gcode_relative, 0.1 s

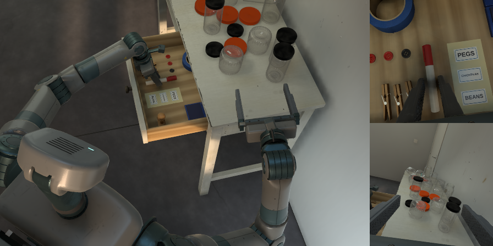R 624 -202 1083, 82 53 -19, 56 -81 15, 128. L 745 255 668, 22 -21 -95, -70 -71 0, 28. Camera -58 -324 2012, 44 24 -87, 52 -85 3

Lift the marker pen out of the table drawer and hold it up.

G4 P0
